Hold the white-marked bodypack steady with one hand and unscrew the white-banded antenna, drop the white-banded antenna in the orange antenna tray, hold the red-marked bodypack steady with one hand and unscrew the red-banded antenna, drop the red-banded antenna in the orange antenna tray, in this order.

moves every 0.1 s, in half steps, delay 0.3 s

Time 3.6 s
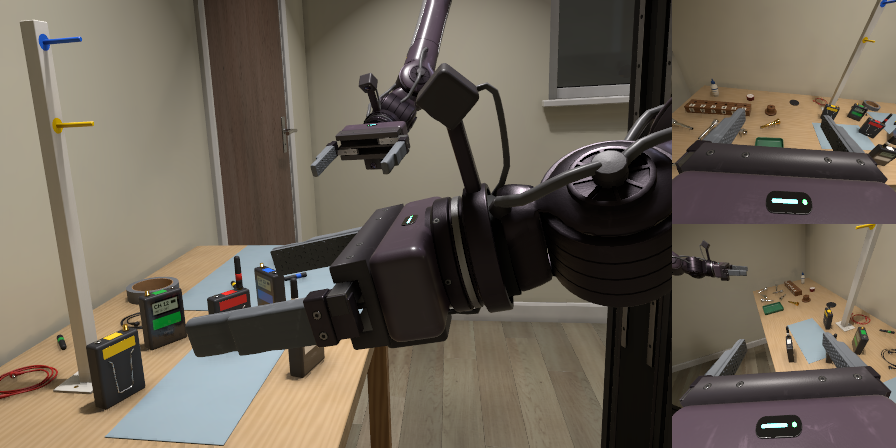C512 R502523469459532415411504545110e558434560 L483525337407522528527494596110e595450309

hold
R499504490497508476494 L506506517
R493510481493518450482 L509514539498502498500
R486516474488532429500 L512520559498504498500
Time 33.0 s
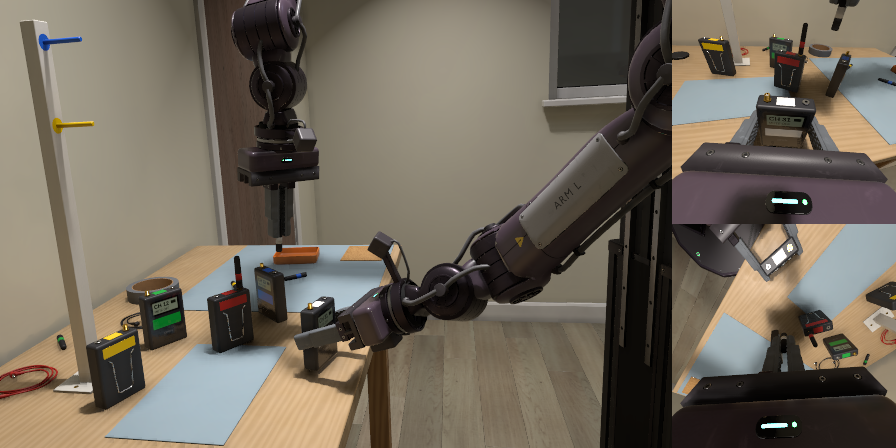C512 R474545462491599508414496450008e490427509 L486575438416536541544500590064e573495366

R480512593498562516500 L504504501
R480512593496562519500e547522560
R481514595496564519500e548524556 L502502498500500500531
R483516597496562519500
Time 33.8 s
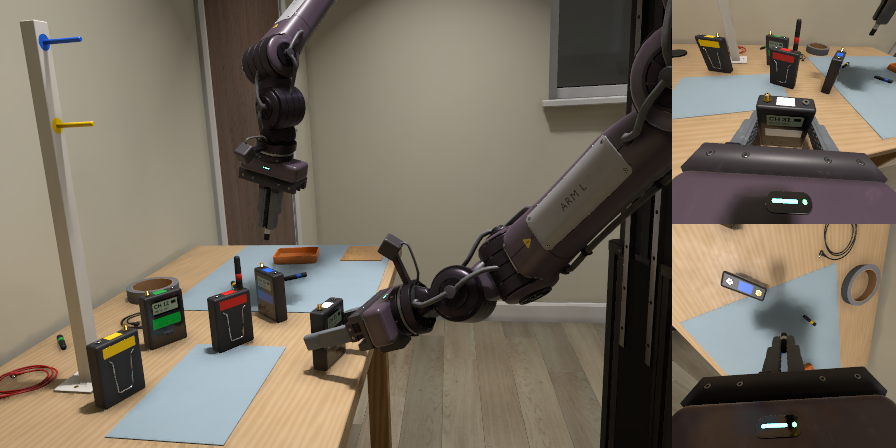C512 R464551505480596520414473544008e507433537 L489576439416536541544500590064e575495368

R493518594491560523500 L502498498
R495518596491560525500
R499518593489558526500 L505496495
R502522593490558528500 L521486489
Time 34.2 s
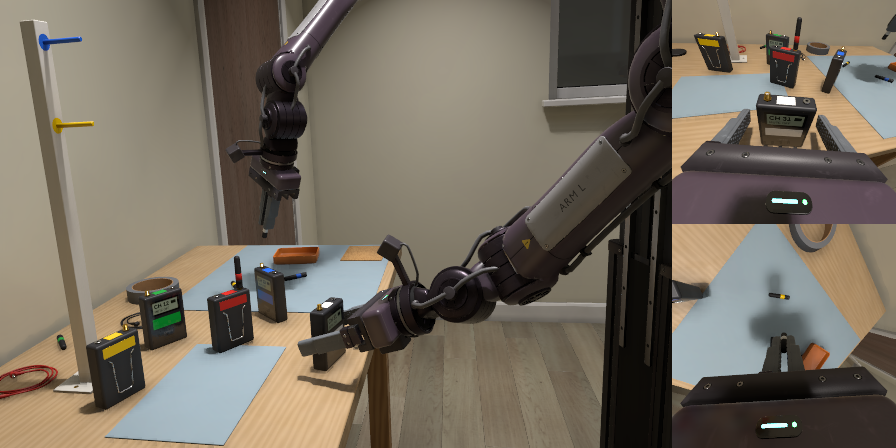C512 R461556526474593525450465579008e516435545 L489576439416536541544500590095e574495368

R506524592488558528500 L538470481
R516524589488556528500 L541442476
R524524588486556530500e517512506 L532416480500500498500
R535528582486556530500e519514506 L495412493497500490500
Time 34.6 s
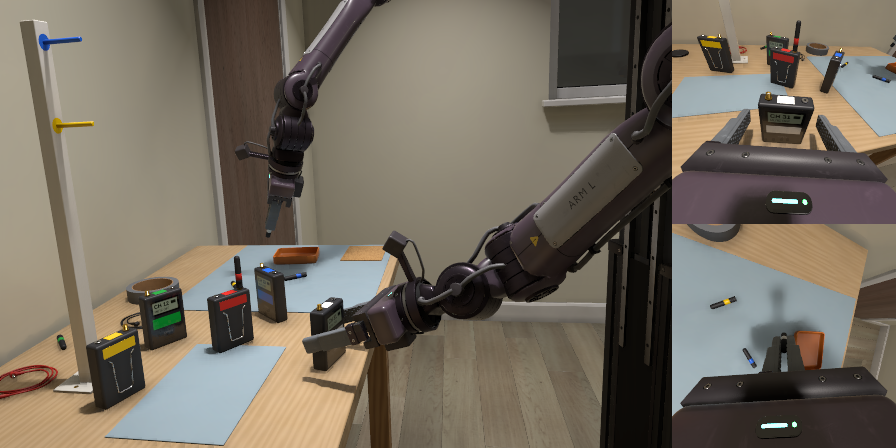C512 R460561548469590531498467594008e523437549 L491574438416536541544500590095e576495366

R542528575486554530500 L459420508492500483500e468490456
R546530558486548528500 L442440516489500477500e449498479
R542526541487540524500 L444460518489500477500e445502495
R529526518490528517500 L457476514491500481500e445502499
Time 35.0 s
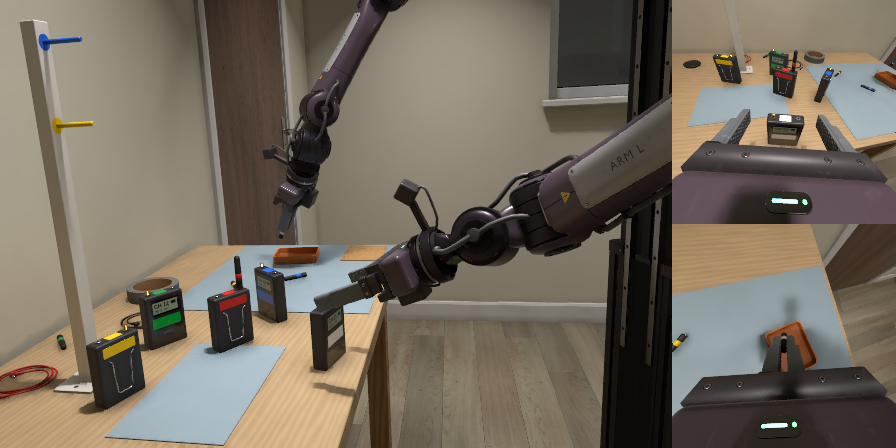C512 R466567567464586536545482588008e528440551 L494557435418542540544500590095e582491351

R512522502495518511500 L473486508494500487500e460500501
R503512495499510504500 L488492502
L498496498
hold
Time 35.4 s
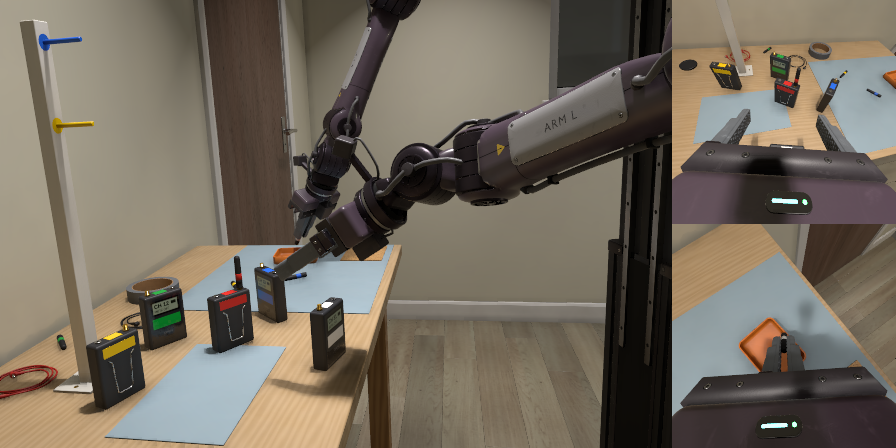C512 R473574575460583539568499573008e532445551 L483550439426557536543500590095e570491348

hold
hold
hold
hold
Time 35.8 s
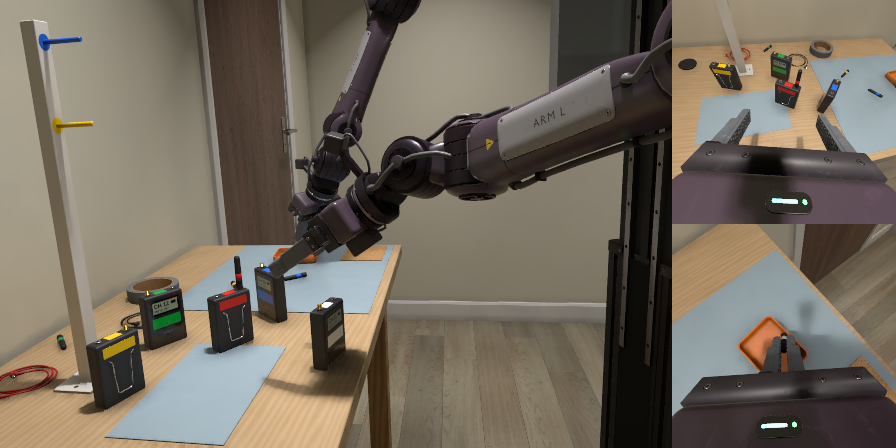C512 R473575575460583540570499571008e532446550 L482549439427558535544500590095e568491348

hold
R502496498 L502498498
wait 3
R502510484
R500520472500500502518
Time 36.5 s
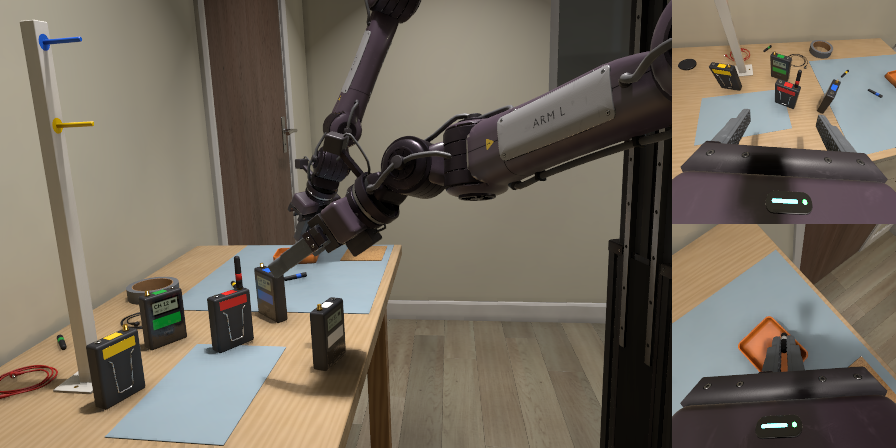C512 R473575575460583540570499571008e532446550 L481549439427558535544500590095e568491348

R499514478
R501502492
R504496497500500500500
R504498497
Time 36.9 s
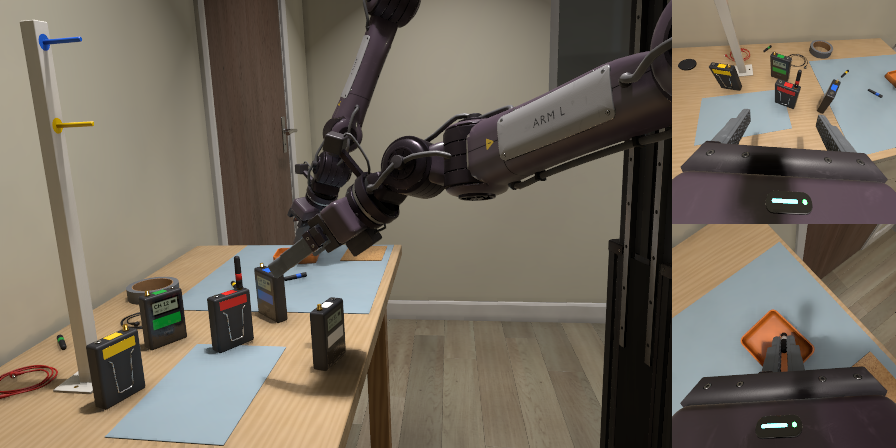C512 R473578571460583540570500571008e531448549 L481549439427558535544500590095e568491348

hold
R502498498
hold
hold
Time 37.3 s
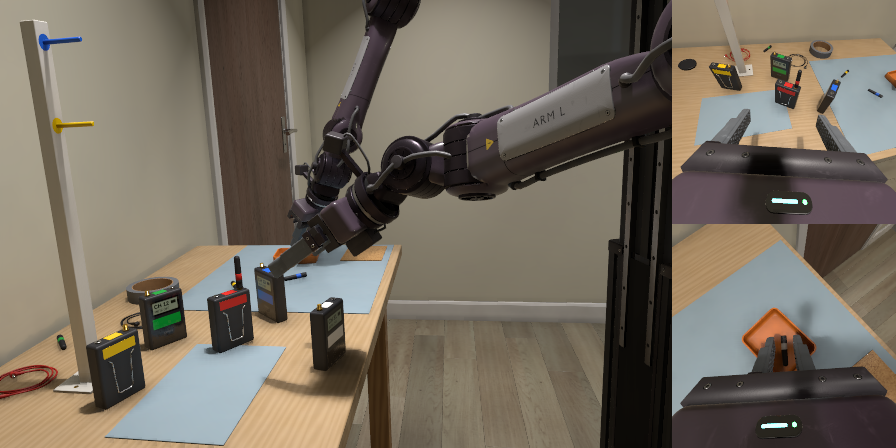C512 R473578571460583540570500571026e530449549 L481549439427558535544500590095e568491348

R501472494496508503500 L493498505500504502500
R500446484489518506500 L481498511503508506503
R496434454475538509500 L468498516505512509500
R491436418466556515500 L463498521506514511505
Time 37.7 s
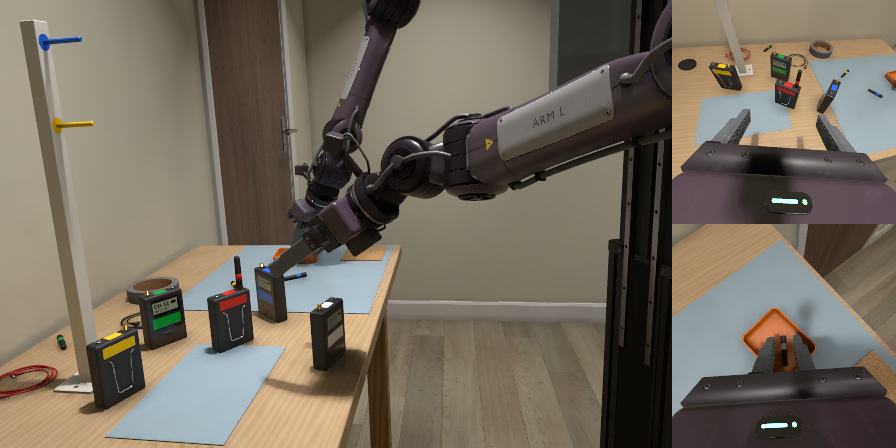C512 R473577571460583540571500571026e530449549 L481549439427558536544500590095e568491348

R486440399462566515500 L459496522506516511500
R485446393461570513500 L461496522508518511500
R487452391463572513500 L458496520507518509500
R489458387465572511500 L460496518507518507500
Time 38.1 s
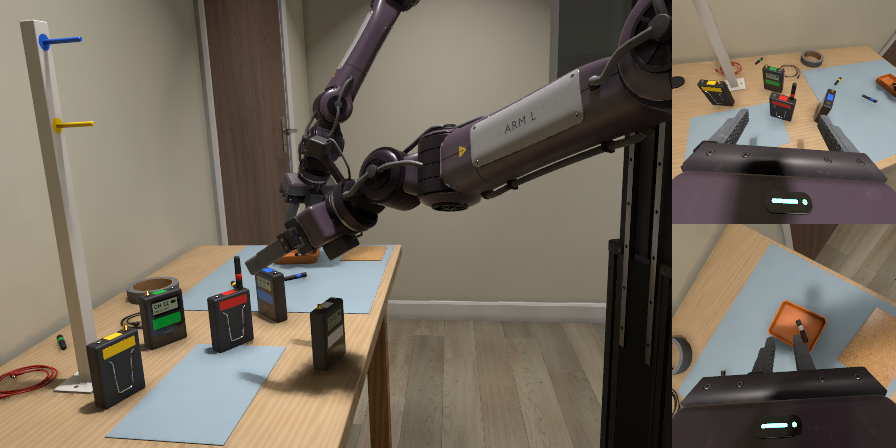C512 R471564558465587535589519542026e535440554 L474549444427551544552501585100e563491349

R489460387467572509500e463514481 L466494515505516507500
R487462387469574506500 L471496510505514505500
R486466385471576506500 L479496507504512501500
R488470383472576504503 L486496502502508502500
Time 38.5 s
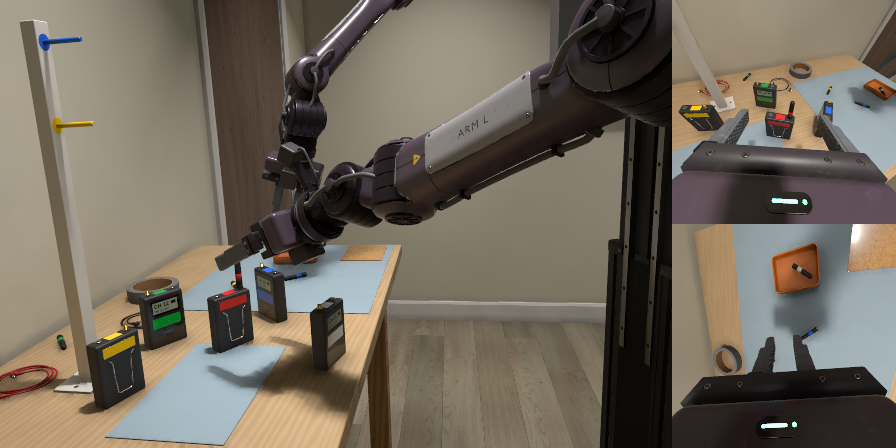C512 R468553534473593526593532483026e534439554 L464548448430544557563501577100e555490351

R486474381472576502500
R486476383474578502500
R488480383478578499500e443536435
R488486381479578497500e442534427
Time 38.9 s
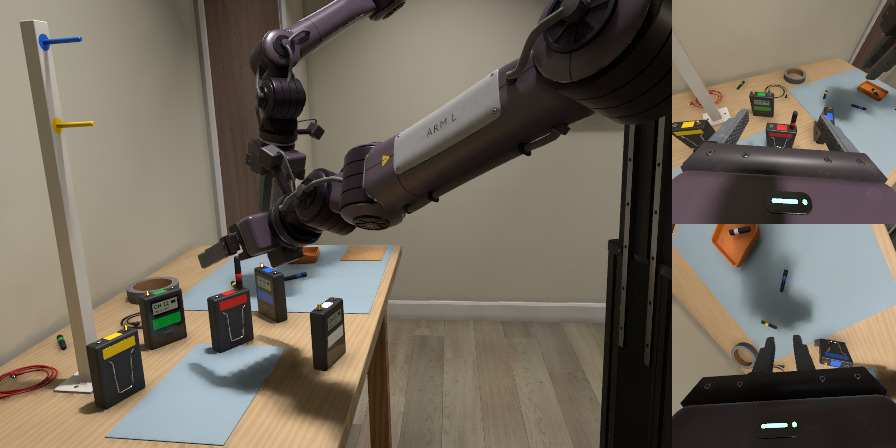C512 R465546509482597518566525429026e525445547 L459548450434541563569500573100e549489352

R486492379481578494500e439524422
R488500383483576494500e439506422
R488504397485568494500e450506426
R491510416489558493500e469516434
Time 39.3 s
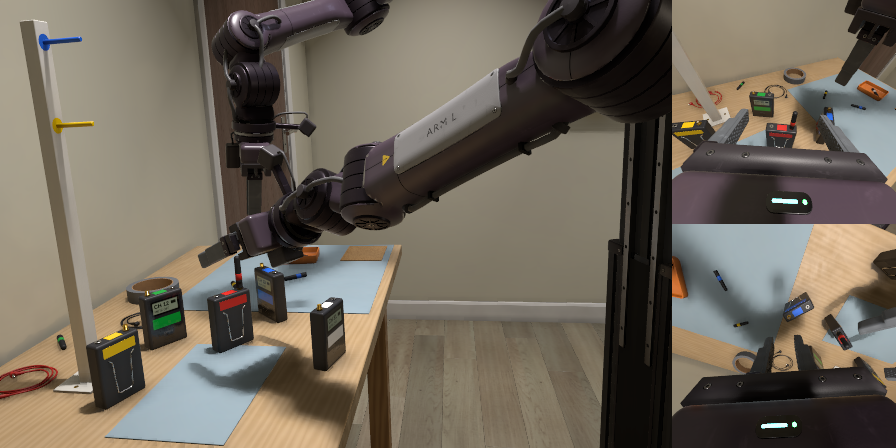C512 R461543483491599509513510401029e513453534 L459548450434541563569500573100e549489352

R496512440493542495500
R499510460495528497500
R502506482498514498500
R501502494498504500500
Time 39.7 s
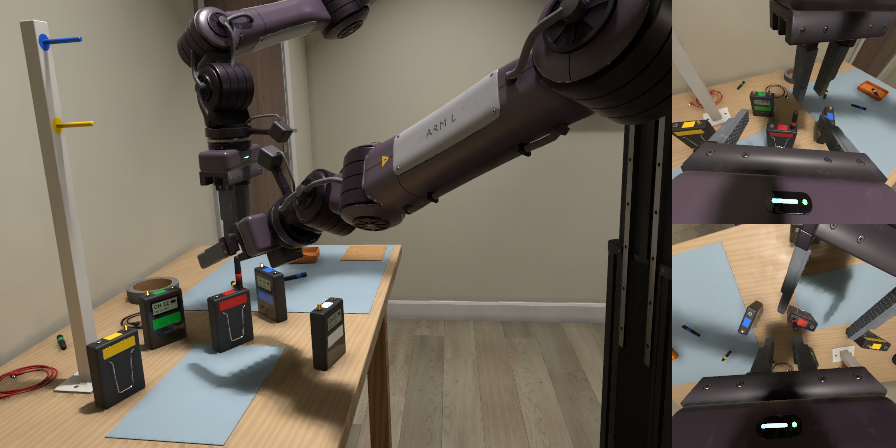C512 R458545462499600502466501406029e503456518 L459548450434541563569500573100e549489352

hold
R502498502
L500500500
L493514507
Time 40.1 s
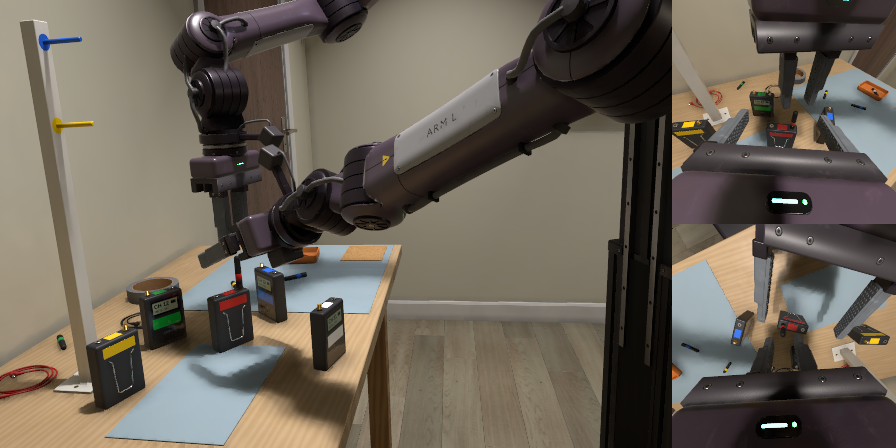C512 R458546458500600500457500410029e502458514 L459548450434541563569500573100e549488352

R502502500500502500497 L486532516502502500500
R502512502500508500500 L483546521
R503522504500512500500 L481554521500502500484
R503530504500516502500 L482554519
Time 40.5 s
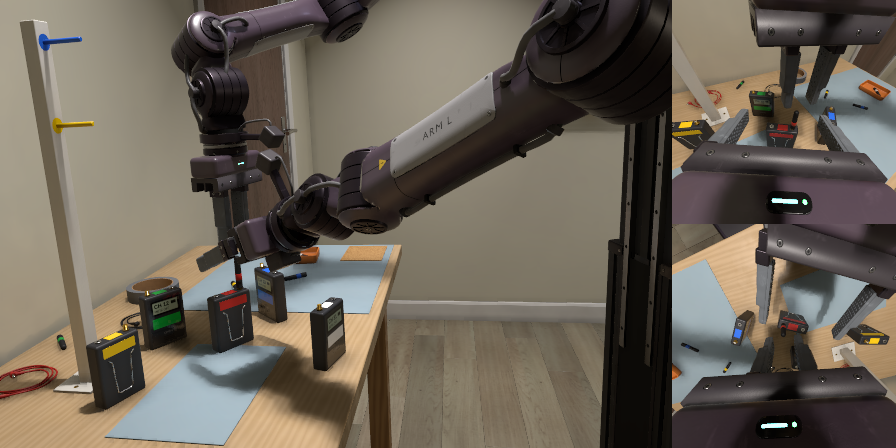C512 R458546458500600500457500410029e502458514 L458550451434541563569500572100e549489353

R502532502500518502500 L488550516
R504528499500516500500 L495540509
R504526497500514500500 L497530505
R504520497500510502500 L498520502
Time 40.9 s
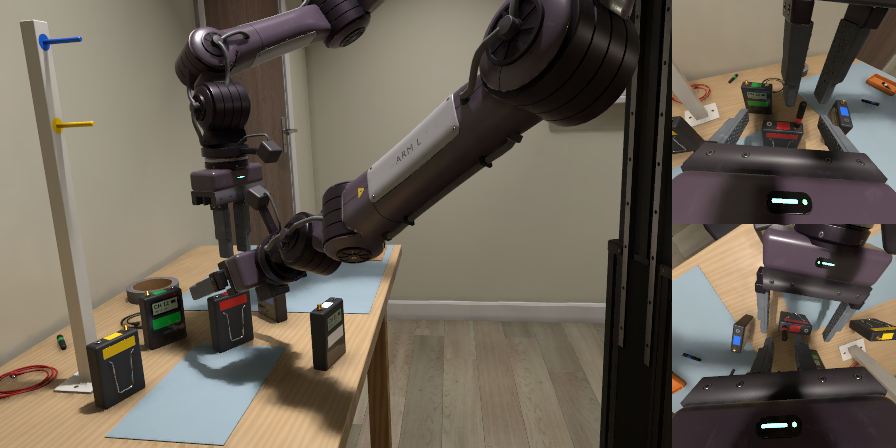C512 R458552459500600500448500415029e503460513 L453562455435540564570500572100e543489365

R502512498500508502500 L500512500
hold
R502500498
L502496500500500500460
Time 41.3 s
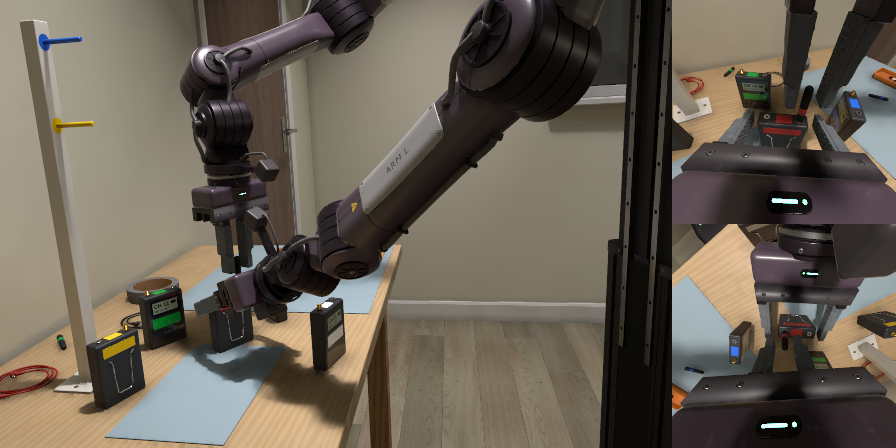C512 R458558459500600500440500420026e504462512 L452569457435540564570500572084e541489375

L504498499500502500460
L504498499500502500460
hold
L502496498500498500460
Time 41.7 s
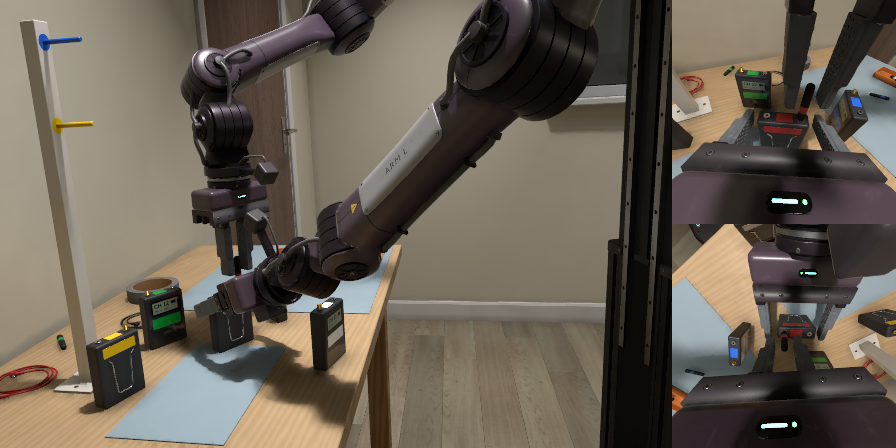C512 R458558459499600500439500421026e504463511 L452569457435541564570500571084e540489376

L502498498500498500490
R504498499 L502498498500500502490
L502498498500500502490
L502498498500500500500
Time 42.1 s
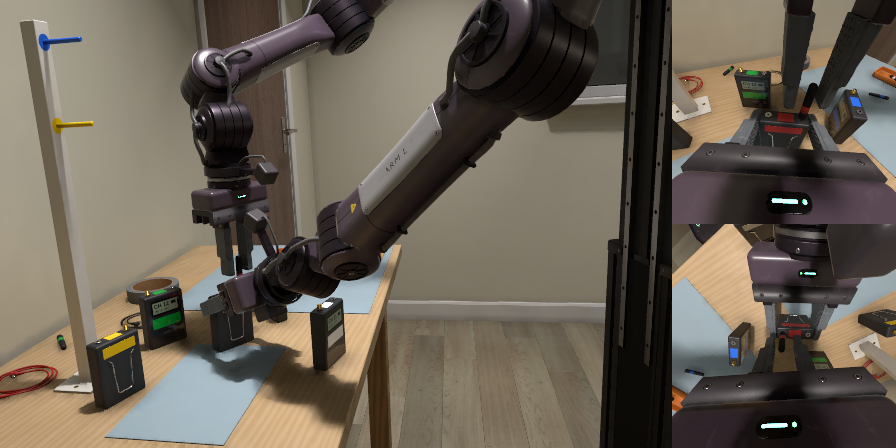C512 R458558459499600500439500421026e504463511 L452569457435541564570500572065e540489375

hold
hold
hold
hold
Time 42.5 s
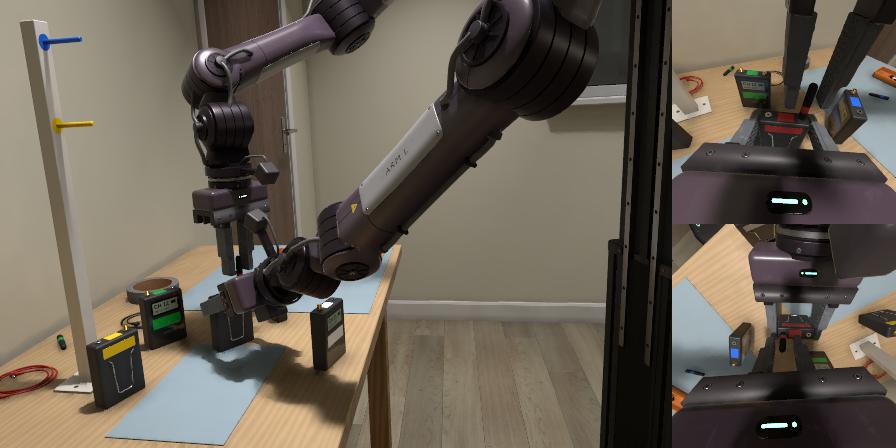C512 R458558459499600500439500421026e504463511 L452569457435541564570500571065e540489376

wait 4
R504498499500500500490
R506498499500500500474 L502500498
R506498499
hold
hold
